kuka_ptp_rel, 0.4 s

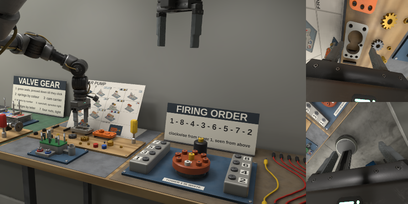R joints -30 147 39 90 -82 46 128, 500 -389 486, 0 0 -100, 0 -100 0, 110. L joints 88 39 -118 71 -62 8 64, 580 404 63, -1 -1 -100, -87 -49 1, 70. Torso joints 864. Camera 36 -891 484, 60 77 -22, 79 -61 3

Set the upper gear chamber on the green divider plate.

R: PTP_REL {A1 -0.13, A2 0.14, A3 -0.02, A4 -0.18, A5 0.02, A6 0.05, A7 -0.05}
L: PTP_REL {A1 -0.71, A2 -0.77, A3 -0.24, A4 -2.38, A5 0.49, A6 0.83, A7 -1.22}
